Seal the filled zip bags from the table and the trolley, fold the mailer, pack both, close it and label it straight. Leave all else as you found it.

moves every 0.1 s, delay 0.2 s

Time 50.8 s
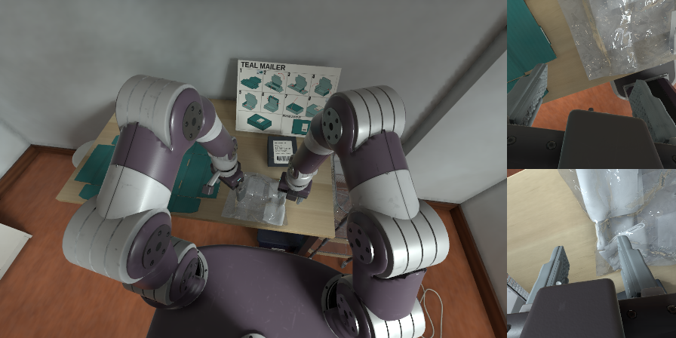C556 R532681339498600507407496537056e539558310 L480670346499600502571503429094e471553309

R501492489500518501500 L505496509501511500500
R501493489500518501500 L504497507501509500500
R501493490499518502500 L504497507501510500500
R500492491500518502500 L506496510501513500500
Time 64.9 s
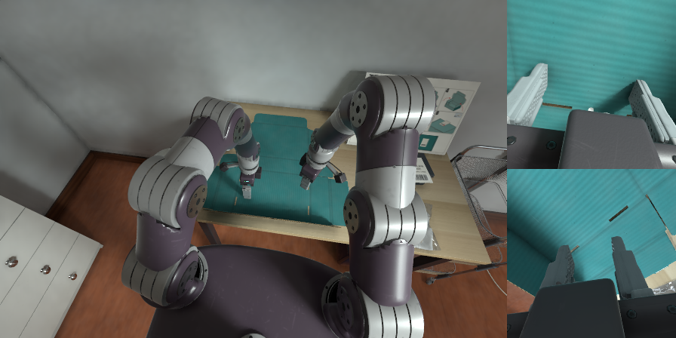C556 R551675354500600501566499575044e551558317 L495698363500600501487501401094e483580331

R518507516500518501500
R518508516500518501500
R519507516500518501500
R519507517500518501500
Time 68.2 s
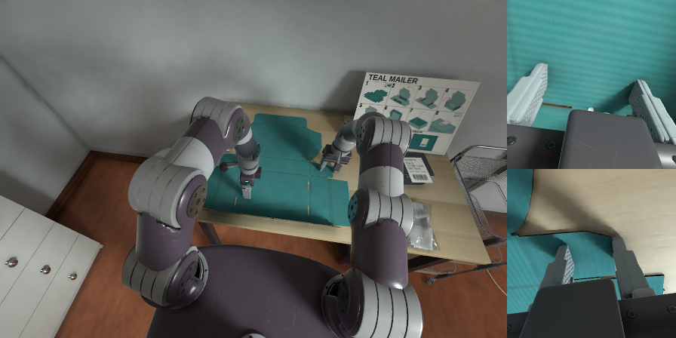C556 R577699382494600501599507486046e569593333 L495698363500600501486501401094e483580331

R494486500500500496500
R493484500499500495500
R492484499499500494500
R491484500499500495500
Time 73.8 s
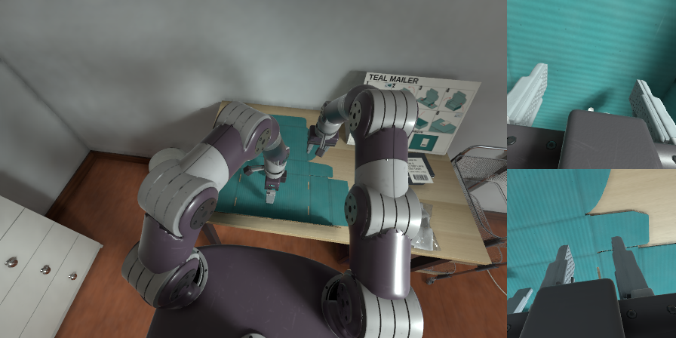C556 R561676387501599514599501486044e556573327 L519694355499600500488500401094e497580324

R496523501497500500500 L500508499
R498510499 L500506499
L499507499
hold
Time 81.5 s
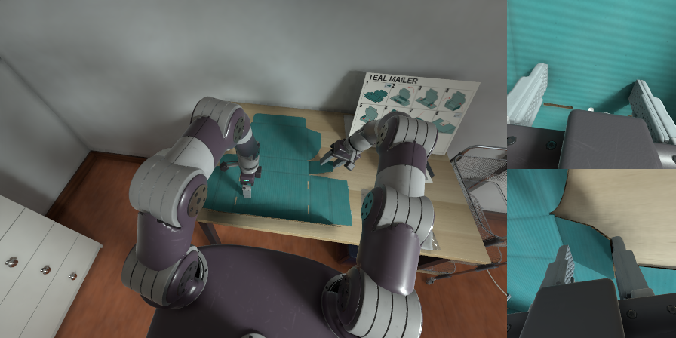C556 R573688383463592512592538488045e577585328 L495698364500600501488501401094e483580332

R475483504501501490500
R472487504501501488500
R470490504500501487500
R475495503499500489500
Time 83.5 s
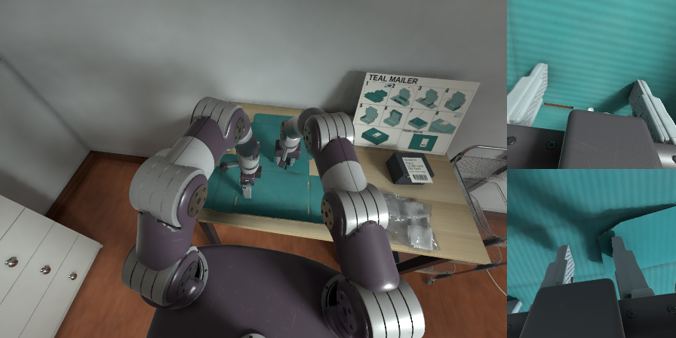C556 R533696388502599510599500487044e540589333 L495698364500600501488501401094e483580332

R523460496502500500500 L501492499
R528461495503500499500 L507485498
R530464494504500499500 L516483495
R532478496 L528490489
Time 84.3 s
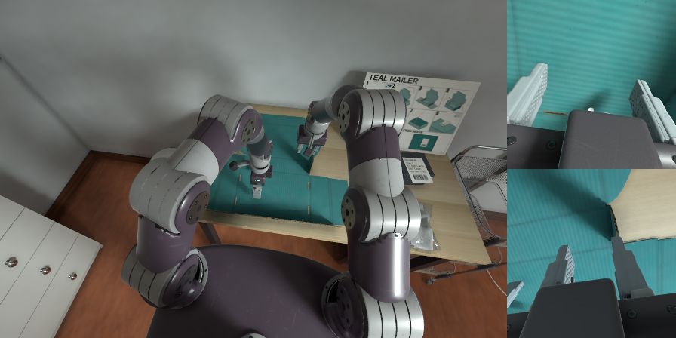C556 R554673386502599516599500487044e554570325 L509692359499600500488500401094e493577325

R504523500496500500500 L516513494
R496528502496500500500 L505513498
R495528502496500500500 L501509500
R497517500 L500506500
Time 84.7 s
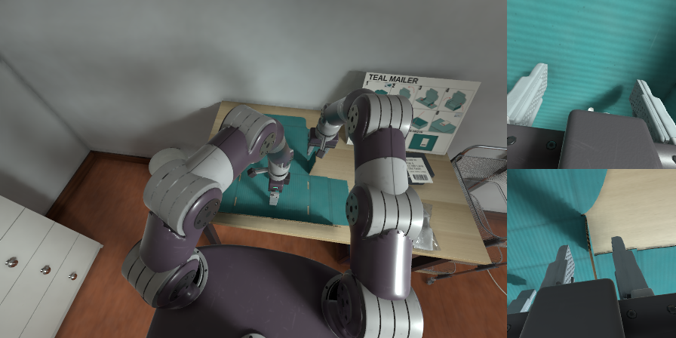C557 R560681387501599511599500487044e556578329 L520696355499600500488500401094e498581324

L499507498
L499507498
hold
hold
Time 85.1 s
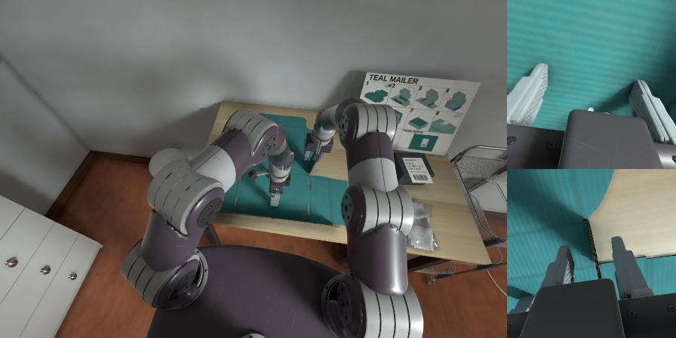C556 R559687388501600509599500487044e556582331 L521698356500600501488501401093e499582325

R500500500500500500494
hold
R500499500500500500494
hold
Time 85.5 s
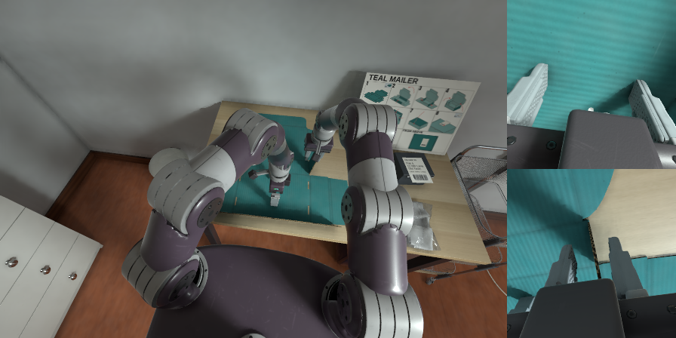C556 R559687388501600509599500487038e556582331 L521698356500600501488501401093e499582325

R500499499500500500494
hold
R500500500500500500494
hold
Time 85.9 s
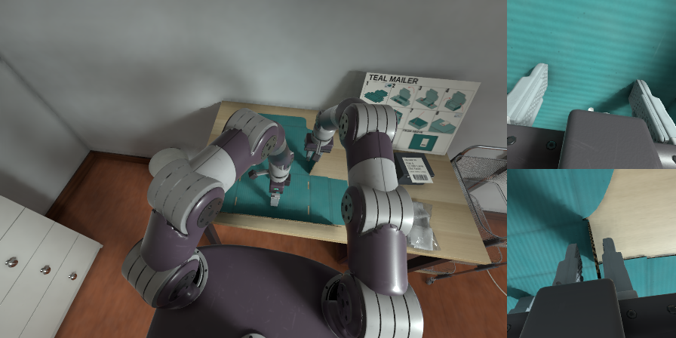C556 R559687388501600509599500487026e556582331 L521698356500600501488501401093e499582325

R500499500500500500494
hold
R500500499500500500495
hold
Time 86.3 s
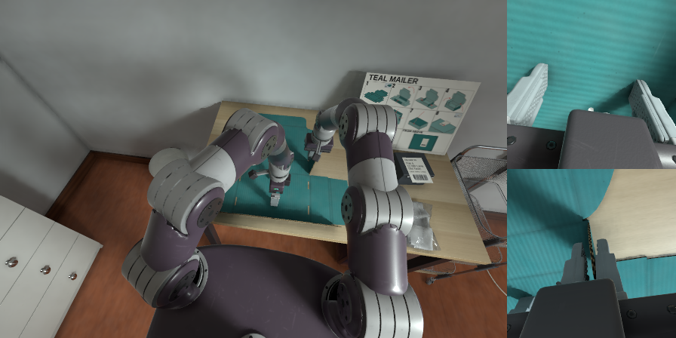C556 R560687388501600509599500487014e556582331 L521698356500600501488501401093e499582325

R500499500500500500497
R500499500
hold
hold
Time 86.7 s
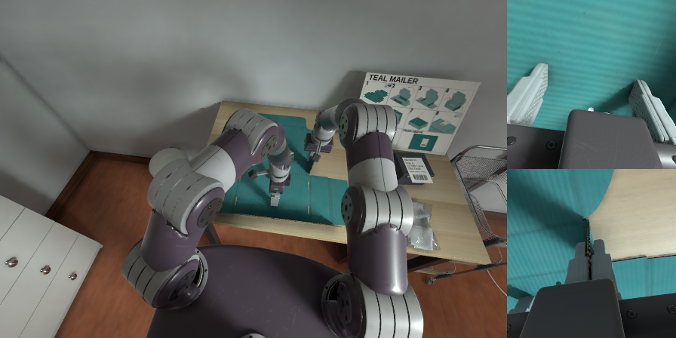C556 R559687388501600509599500487007e556582331 L521698356500600501488501401093e499582325

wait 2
R499494491501500499500
R498490481
R497490474501500500500
R497492472501500500500
R496496470501500499500
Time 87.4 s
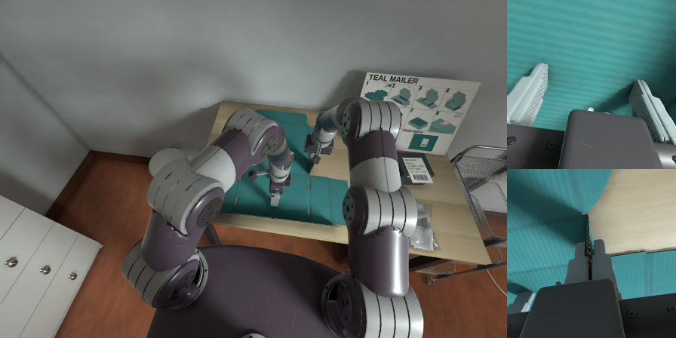C556 R559685383501599511599500487008e556575328 L521698356500600501488501401093e499582324

R495500469501500499500
R496505470
R496510471500499500500
R496514473
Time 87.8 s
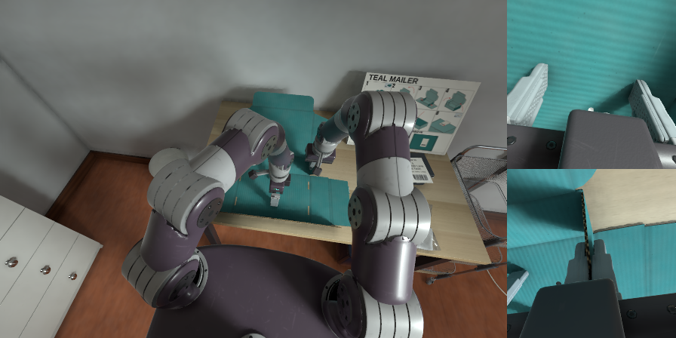C556 R557684371502599515599500486008e555568323 L521698356500600501487501401093e499582325

R496516476500500500500
R497512485
hold
R499504498
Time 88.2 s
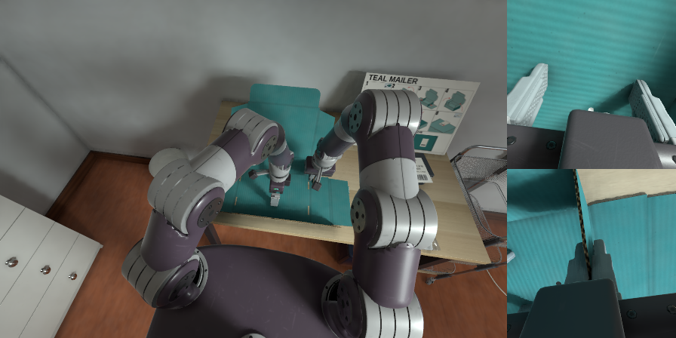C556 R556688362502599517599501487007e554568323 L521698356500600501487501401093e499582325

hold
hold
R500504498
R499506496
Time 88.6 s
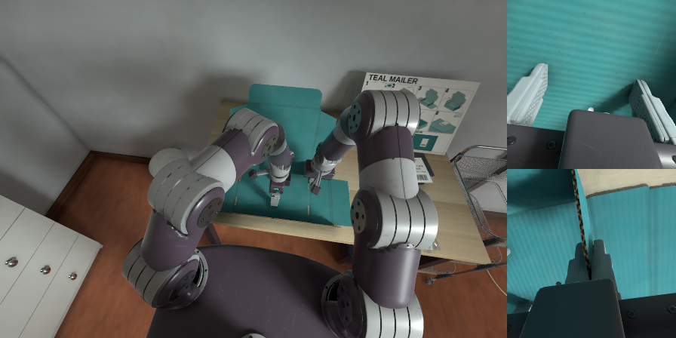C556 R556688362502599517599500487007e554568323 L521698356500600501487501401093e499582325

R499513490499500499500
R498521485
R497525486500500500500
R498524490
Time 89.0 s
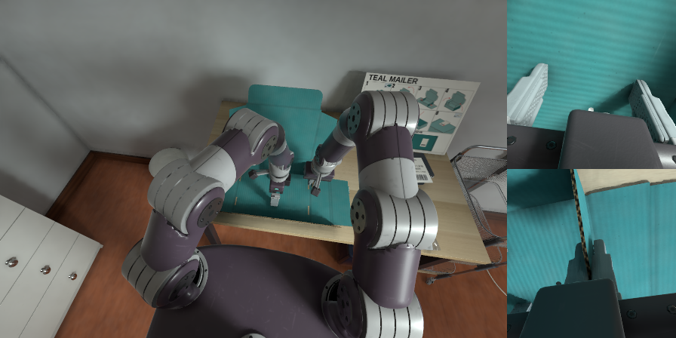C556 R556691359503599517599500487007e554570324 L521698356500600501487501401093e499582326

R499519494
R499513498 L499505499
L499496499
L499486499
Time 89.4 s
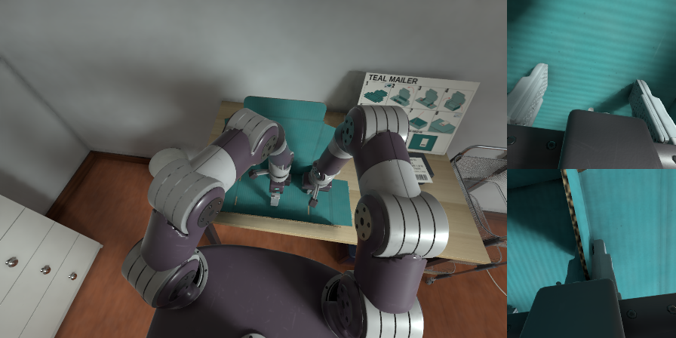C556 R556698355502598518599500487007e554576322 L521698357500600501487501401093e499583326

L499485500
hold
hold
hold
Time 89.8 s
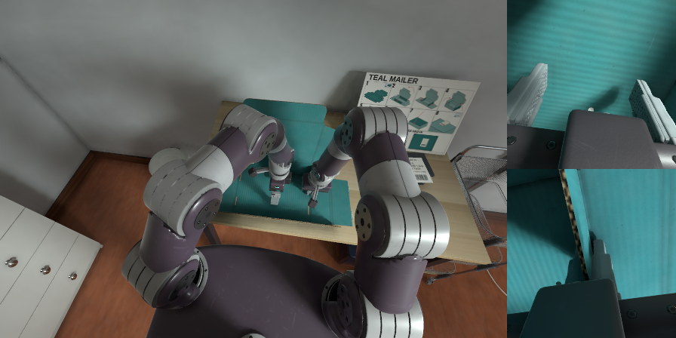C556 R555698355502598517599500487007e554576322 L520693356500600500488500401094e498579324

hold
hold
L500500501
hold
L499500501
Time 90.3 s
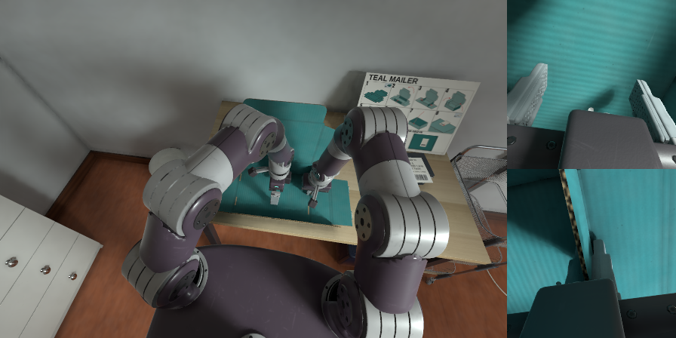C556 R555698355502598517599500487007e553576322 L520694356500600500488500401094e498579324

hold
hold
R500508500
R500511500
hold
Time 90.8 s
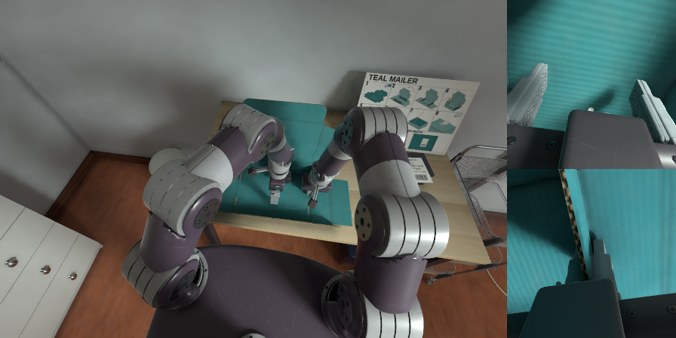C556 R555698355502598517599500487007e554576322 L520694356500600500488500401094e498579324

R500512500
hold
hold
R500507501 L500505500
R500504501 L500510500
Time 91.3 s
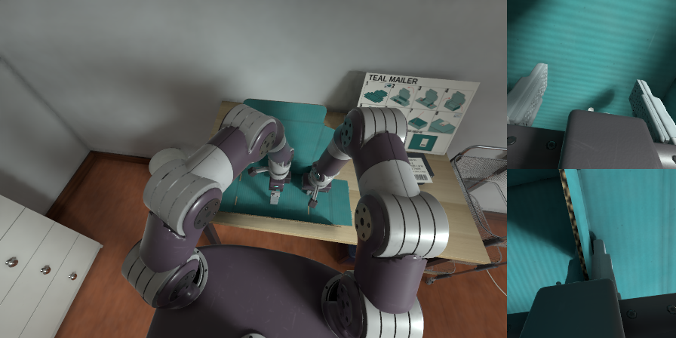C556 R555699355502598517599500487007e554576322 L520694356500600500488500401094e498579325

R500501501 L500510500
R500498502 L500507500
R500496502499500500500 L500506499
R500492503499500500500 L499506498
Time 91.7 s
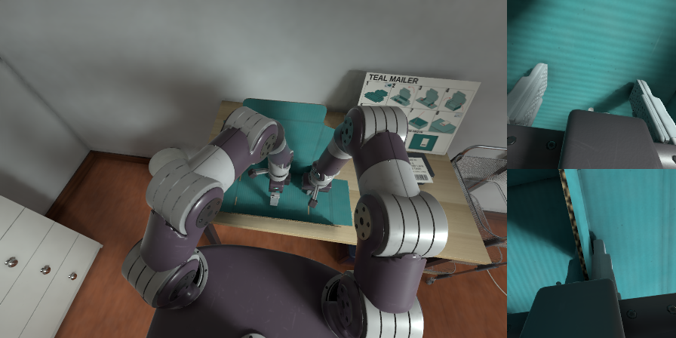C556 R555698355502599517599500487007e553575322 L520697356500600500488500401094e498582325

R501487506498500500500 L499507498
R502482509497500500500
R502480513497500500500
R502481515497500500500
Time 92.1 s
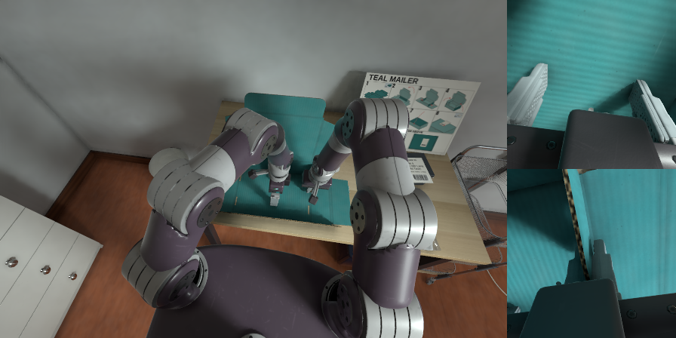C556 R555694357502599513599500486008e554571324 L520698356500600501488501401093e499582325

R501487510498500500500
hold
hold
R501493505501499500513
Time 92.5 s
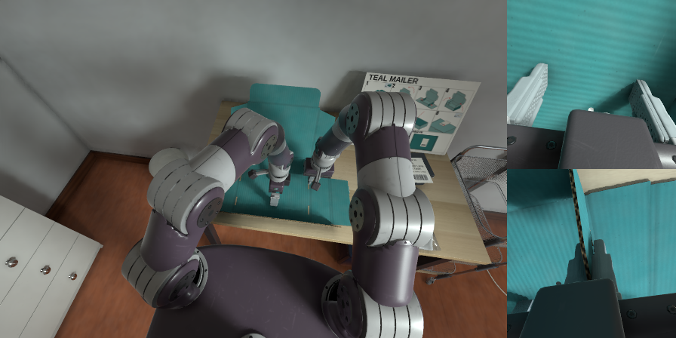C556 R556689362501600507599500486007e554570324 L520698356500600501488501401093e499582325

R502489511499499500500
R502489515499500500500
R501493514498500500500
R501496509499500500500
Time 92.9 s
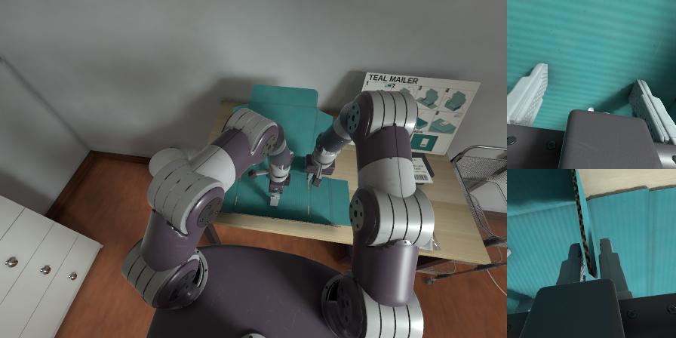C556 R557686365501600507599500487020e555569324 L521698356500600501488501401093e499582325

hold
hold
hold
R502497513
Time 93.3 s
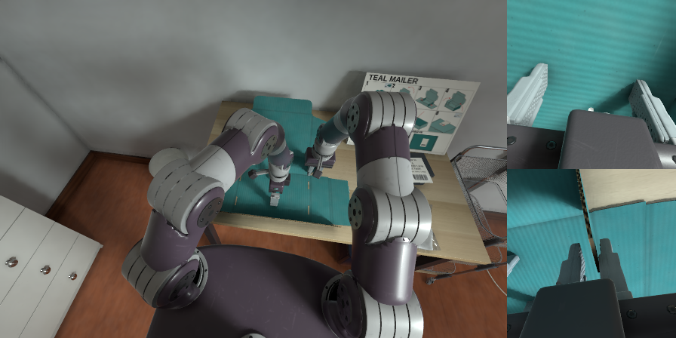C556 R557685368501600505599500487020e555570325 L521698356500600501488501401093e499582325

R505495526
R505498531
R504501528
R502501517
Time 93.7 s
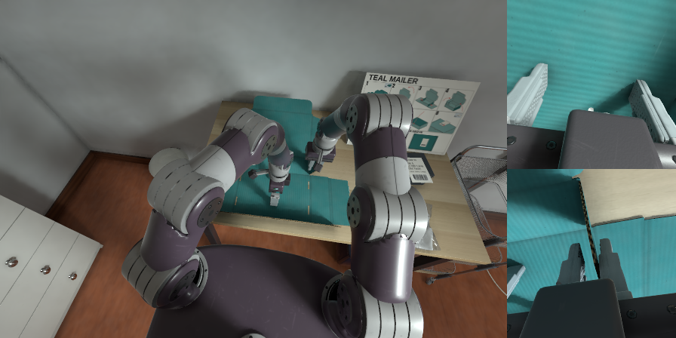C556 R558684377501600505599500487020e556574327 L521698356500600501488501401093e499582325

hold
R500500500
hold
R500500500500500500480
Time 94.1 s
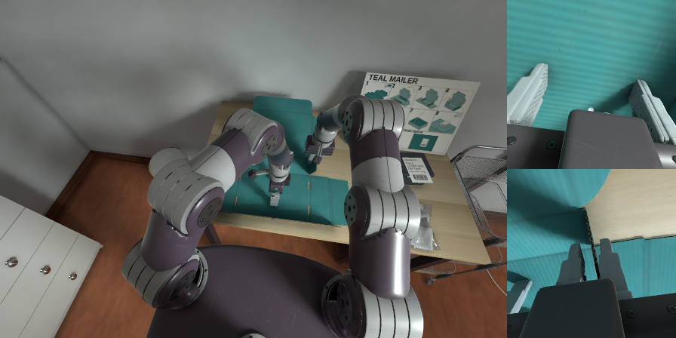C556 R559684382501600505599500487020e556577329 L521698356500600501488501401093e499582325

hold
hold
hold
hold
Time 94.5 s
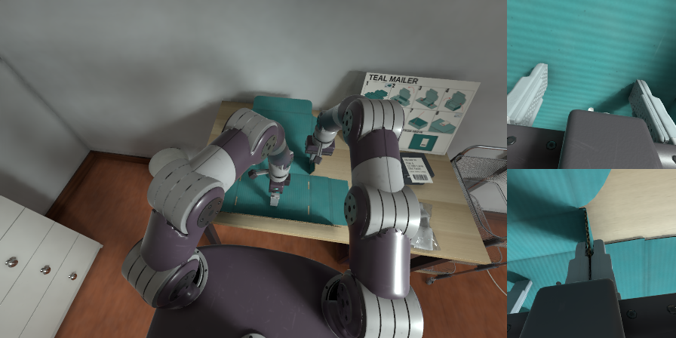C556 R559684382501600505599500487006e556577329 L521698356500600501488501401093e499582325

hold
R499498490501500500500
R498497481503500499500
R497498474503500499500
R496501471502500499500
R495505470501500500500
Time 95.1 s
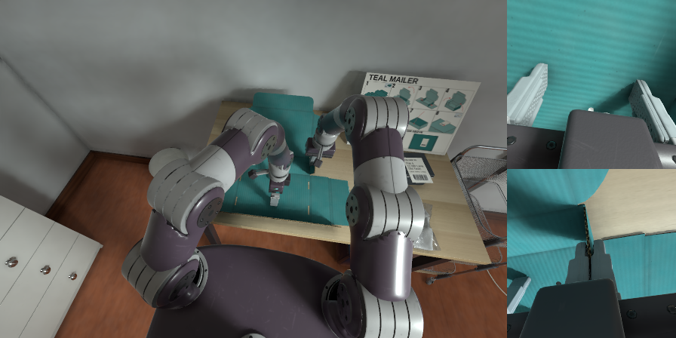C556 R558684377501599510599500487007e555572326 L521698356500600501488501401093e499582325

R496509471501501500500
R496514473501500499500
R497516476501500499500
R498513484
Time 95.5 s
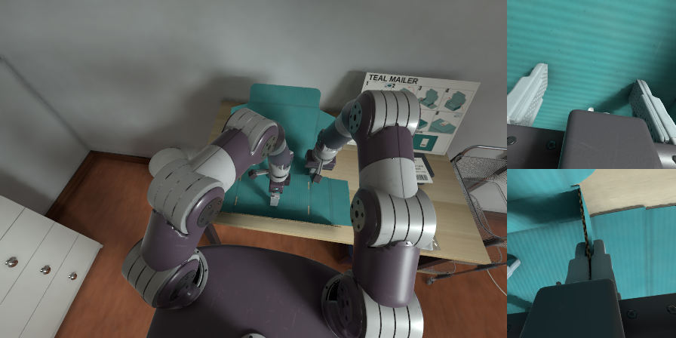C556 R557686366502599515599500487008e555568323 L521698356500600501488501401093e499582325

hold
R499503497499500500500
hold
hold
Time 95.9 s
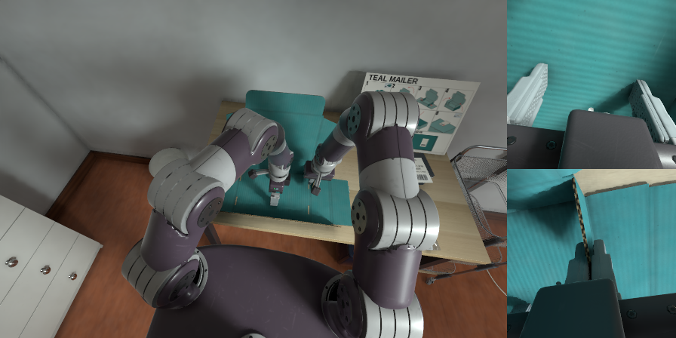C556 R556689361502599517599500487007e554568323 L521698356500600501488501401093e499582325

R499507494
R498512490
R498514490499500500500
R499514492
